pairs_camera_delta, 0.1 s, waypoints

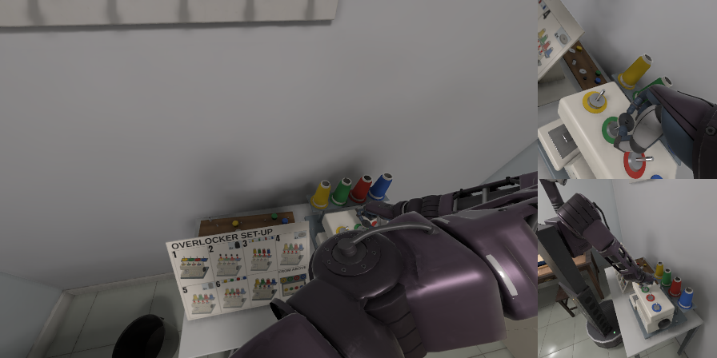R 307 144 573, -7 71 70, -51 -63 59, 13, tips 14 20 91, 15 56 92, 6 37 55, -8 35 49, -18 35 44. Base. Head -45 46. Camera 753, 0 -69 -72

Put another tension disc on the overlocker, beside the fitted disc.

position x=-1 y=+4 z=+3 rotation rx=-1.0 ry=-1.3 rz=+1.3 grip=-13 thumb thumb_x=-1 thumb_y=+3 thumb_z=-2 index index_x=+1 index_y=-4 index_z=-1 middle middle_x=+0 middle_y=+0 middle_z=+0 ring ring_x=+0 ring_y=+0 ring_z=+0 little little_x=+0 little_y=+0 little_z=+0 | base forward=+0 left=+0 turn_left=+0.0 | head pan=+0.1 tilt=+0.0
